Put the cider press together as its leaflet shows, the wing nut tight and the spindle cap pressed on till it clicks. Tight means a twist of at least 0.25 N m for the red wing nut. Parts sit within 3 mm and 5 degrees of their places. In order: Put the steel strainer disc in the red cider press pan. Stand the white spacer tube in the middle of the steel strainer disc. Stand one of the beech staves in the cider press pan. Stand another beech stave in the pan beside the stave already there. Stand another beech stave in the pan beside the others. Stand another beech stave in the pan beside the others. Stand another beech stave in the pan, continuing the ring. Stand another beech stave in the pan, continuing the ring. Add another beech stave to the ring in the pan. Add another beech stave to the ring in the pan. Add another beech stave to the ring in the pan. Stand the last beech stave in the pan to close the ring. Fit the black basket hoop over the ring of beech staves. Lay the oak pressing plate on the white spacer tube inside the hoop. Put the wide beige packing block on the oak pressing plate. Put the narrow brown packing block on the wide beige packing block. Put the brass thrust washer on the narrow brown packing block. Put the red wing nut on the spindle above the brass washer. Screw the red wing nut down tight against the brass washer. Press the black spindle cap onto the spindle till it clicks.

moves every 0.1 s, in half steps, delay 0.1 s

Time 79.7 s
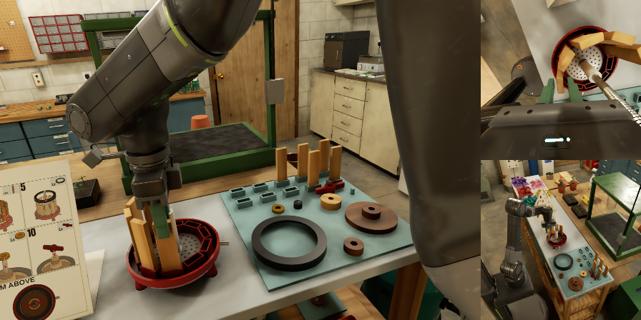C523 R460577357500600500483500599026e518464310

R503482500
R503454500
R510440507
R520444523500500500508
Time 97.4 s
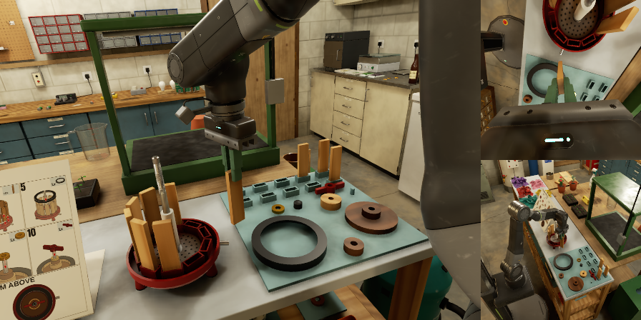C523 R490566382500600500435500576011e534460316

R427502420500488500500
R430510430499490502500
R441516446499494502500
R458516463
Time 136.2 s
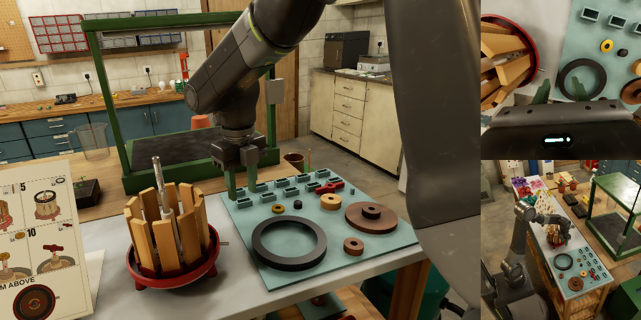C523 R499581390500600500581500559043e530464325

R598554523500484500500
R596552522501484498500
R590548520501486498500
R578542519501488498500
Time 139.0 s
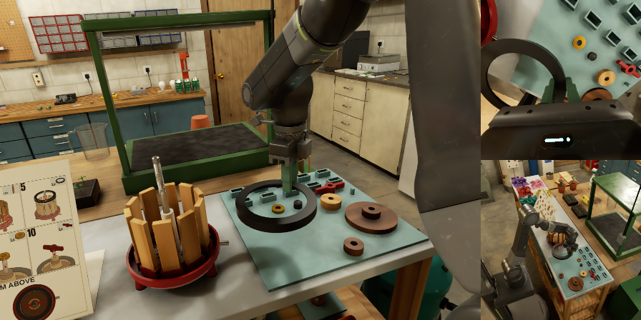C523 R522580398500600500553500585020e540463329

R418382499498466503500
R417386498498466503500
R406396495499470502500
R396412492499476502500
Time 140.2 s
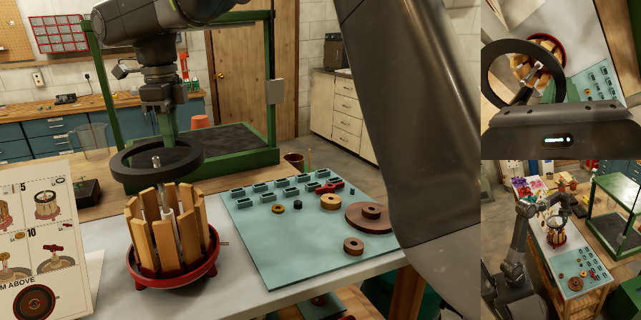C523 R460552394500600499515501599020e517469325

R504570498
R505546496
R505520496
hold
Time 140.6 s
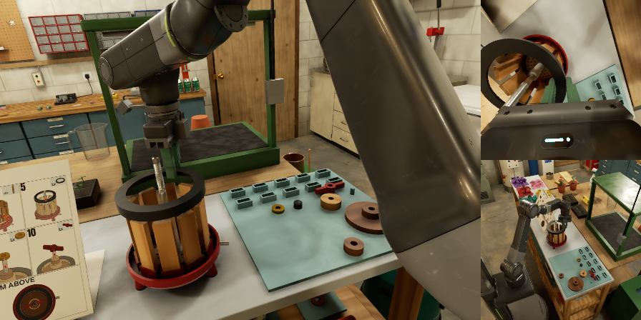C523 R459568393500600499515501599020e513472328

hold
R503496500
R503496500
R506496499496500502500
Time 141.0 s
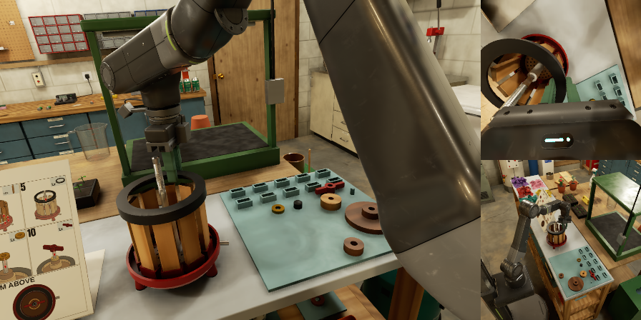C523 R459569393500600499515501599020e513472328

R507496500
hold
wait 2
R502496497
R501498496
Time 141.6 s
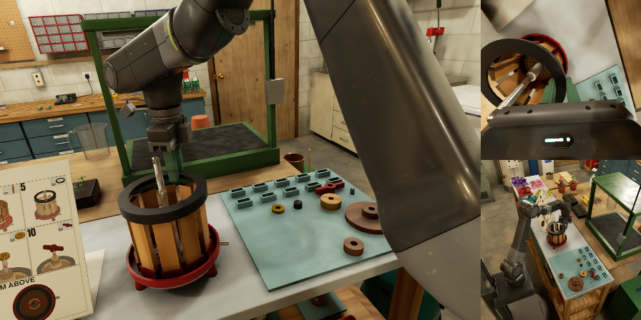C523 R460569394499600498515502599020e513473328

R499502494
R501506496
R502506497
R502506497
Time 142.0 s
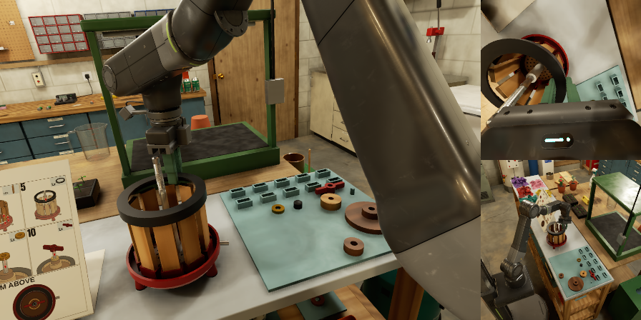C523 R459570393499600498515502599020e513473329

R502506497
R504506498
R504506498
R504506498
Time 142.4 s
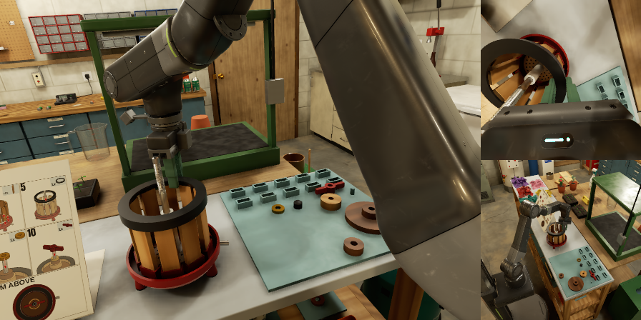C523 R459573393499600498515502599020e512474329

R502506497
R501502498
R501500498497500500500
hold
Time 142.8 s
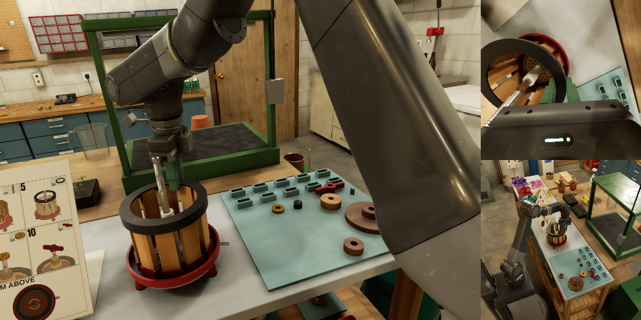C523 R459574393499600498515502599020e511474330

hold
R503496500
hold
hold
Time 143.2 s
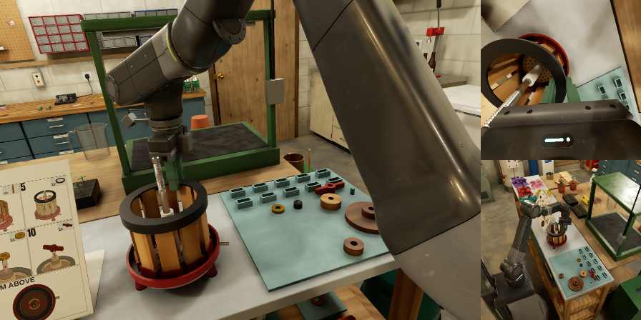C523 R459574394499600498515502599020e511474330

R502496497
R504494498
R503494500497500500500
hold
hold
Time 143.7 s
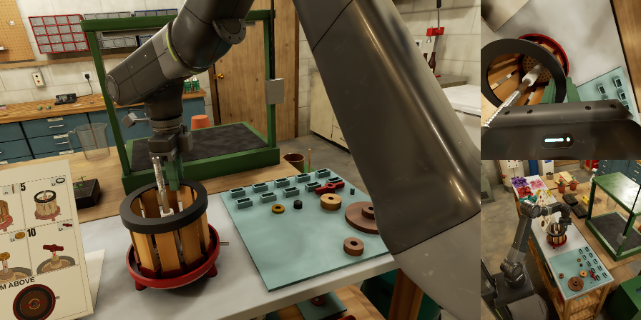C523 R459574394500600498515502599020e511474330

hold
R502498497500500500515
hold
hold
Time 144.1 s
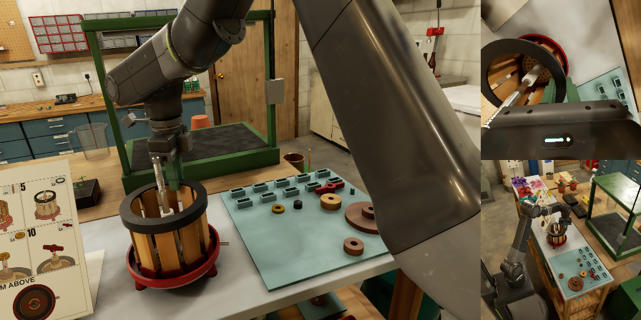C523 R459574394500600498515502599020e511474330

hold
R504498498
R505480496
R508456496500498500500
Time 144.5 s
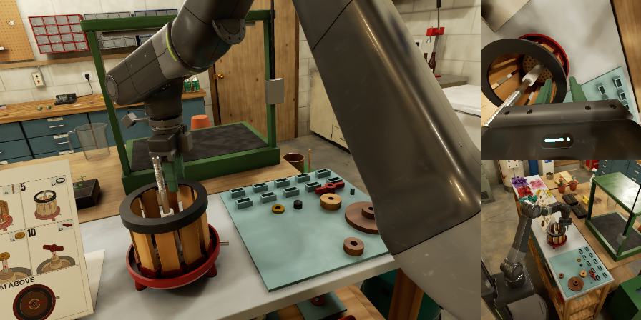C523 R459574394500600497515503599035e511474330

R528450499501494496500
R556460502500490490500
R586478505498486486500
R608494506499482482500
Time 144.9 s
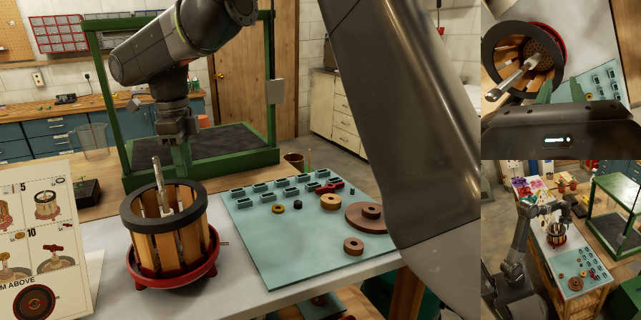C523 R467565394505600498509502600035e516471327

R617504508500478480500
R618514506501478478500
R617522508503478480500
R616528509503478480531
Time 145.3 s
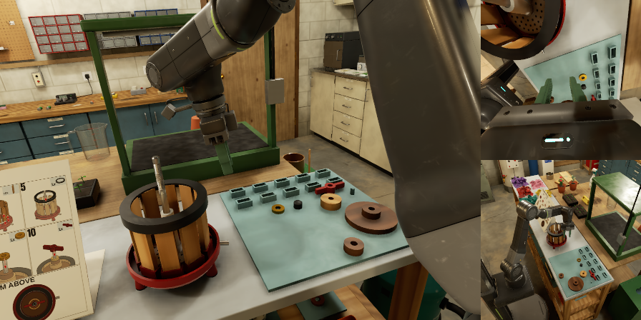C523 R492567396519598499494502600035e523467327

R613532510504478478500
R611538508506478479500
R611540508507478480500
R611540508507478480500
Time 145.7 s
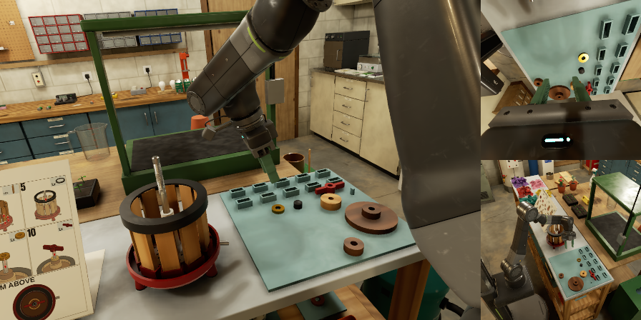C523 R516575398533594506478501598056e529465327

R608540509507478480500
R607540510507478480500
R609540512510478480500
R609538512510478480500
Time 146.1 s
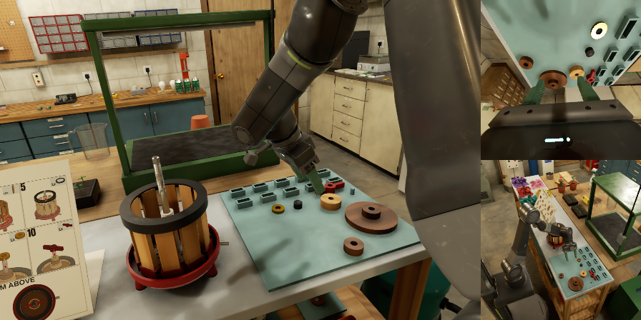C523 R540583401544588517462501593066e534465331

R607538510510478483500
R607540510510478483500
R600538510512478484500
R593536510511480486500
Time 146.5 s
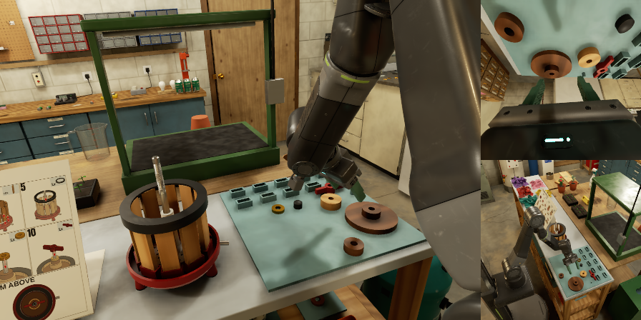C523 R563592403552580531448501586066e541467338

R574530505508484489500
R550520503508488493500
R527510500505492496500
hold
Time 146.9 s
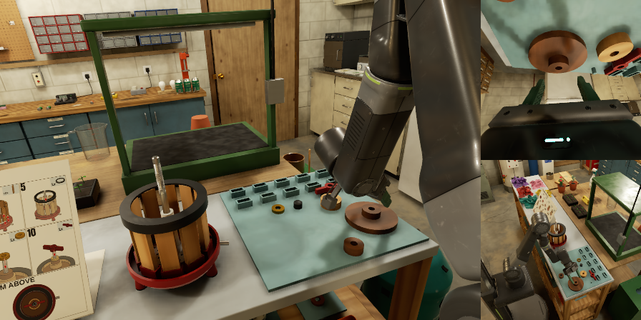C523 R577597405554574541439500580066e551470346

hold
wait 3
R498498496
hold
hold
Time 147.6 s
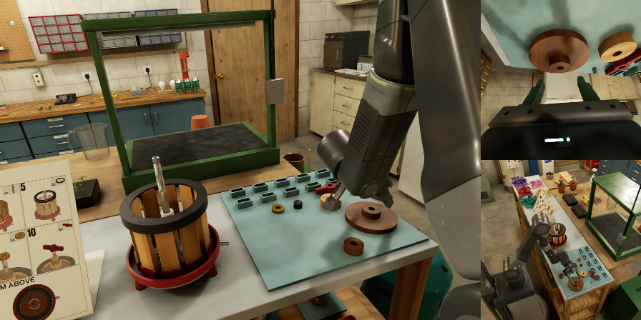C523 R578598405554573542439500579066e553471347

hold
R498520499
R498540499
R500542500
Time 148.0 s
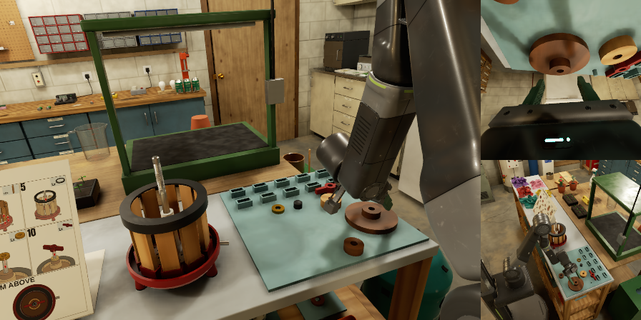C523 R577601405554573542439500579066e553472349

R501532498500500500460
R500516497500500500460
R500504497500500500460
R500498497500500500460
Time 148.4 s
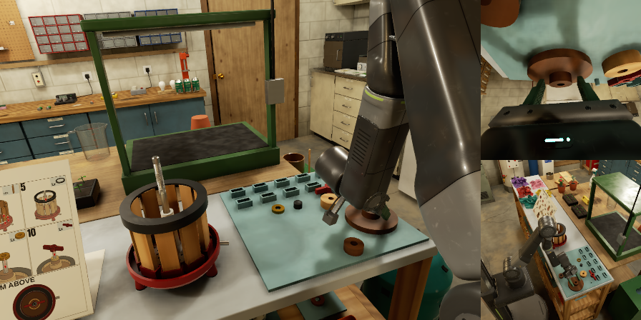C523 R577606405554573542439500579053e553477355

R501498498500500500460
R501500498500500500490
R501494498500500500490
R500470497500500500490
R495442496
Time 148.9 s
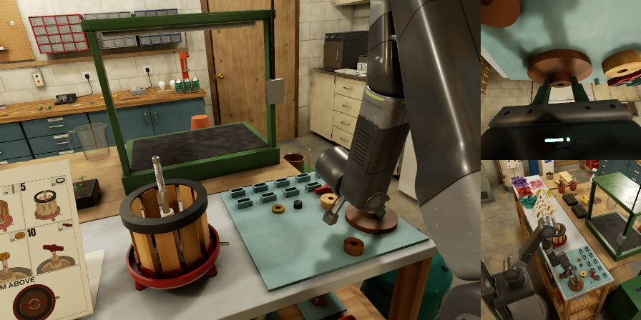C523 R577606405554573542439500579040e553476355

R474420491501498498500
R450412487501496498500
R420418480500492500500
R399428474500490500500
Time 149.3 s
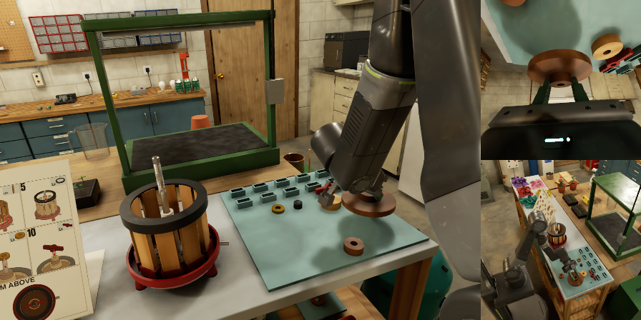C523 R572591404553573543437500578040e549467340

R388432473500488500500
R386432472500488500500
R386432472500488500500
R388434473500488500500
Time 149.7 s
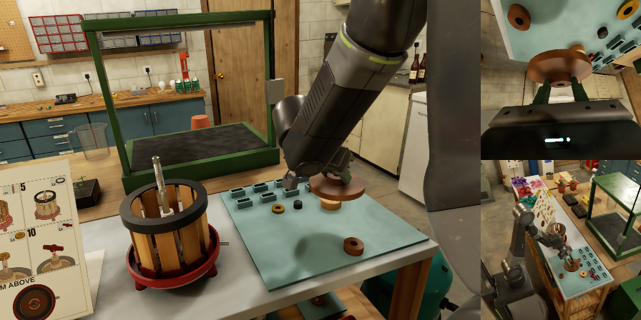C523 R549576398549573547431500572040e541460321

R388434473500488500500
R388432473500488500500
R388432473500488500500
R386432475500488500500
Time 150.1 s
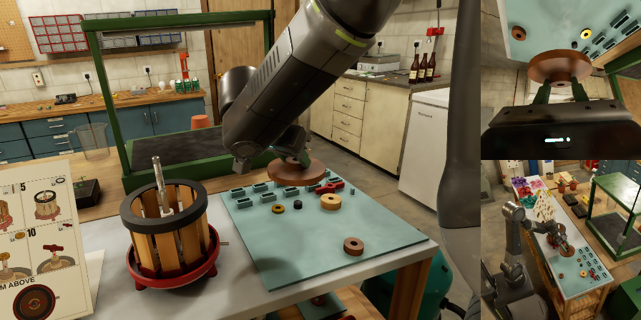C523 R524561392545573551424500566040e539457309

R386432475500490500500
R386434475500490500500
R386436475502488501500
R384442475503490500500
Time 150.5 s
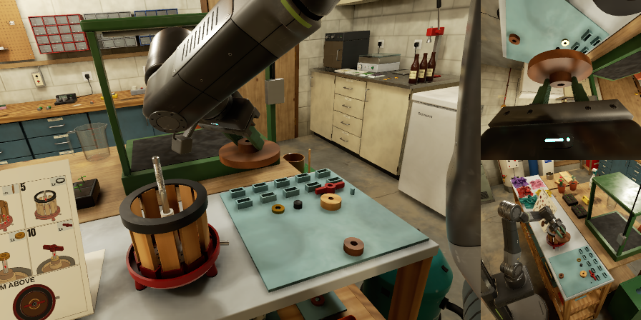C523 R499547386540574555419500559040e535457304

R380454473501492498500
R380470473
R391486476502498501500
R410498480
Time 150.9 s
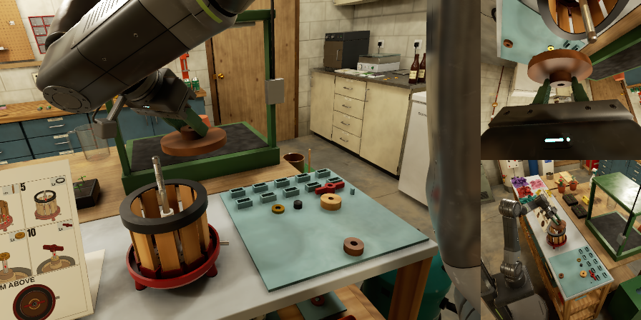C523 R473537380537573557416501554040e524460303

R441510486
R469516492
R487512498
hold
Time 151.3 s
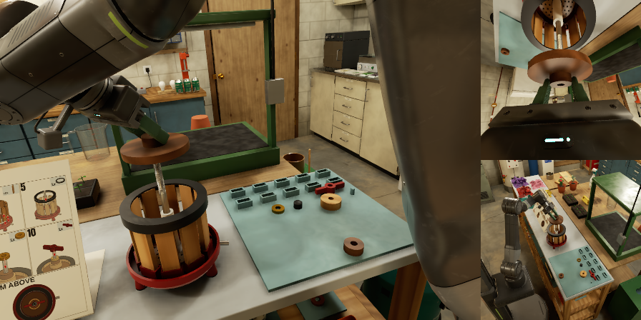C523 R458539376537573558416500554040e513465304

R503498500
hold
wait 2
R504498501
hold
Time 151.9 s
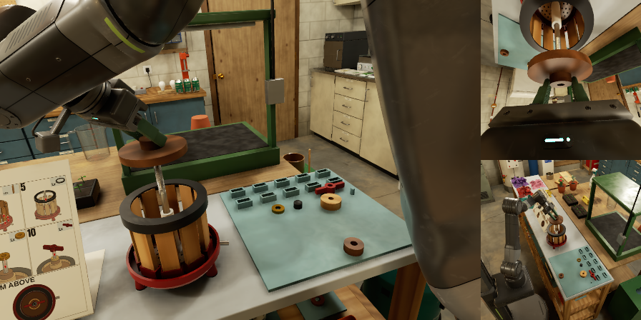C523 R458540376537573558416500554040e513465304

R506496499
hold
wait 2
R501500498
R501506498
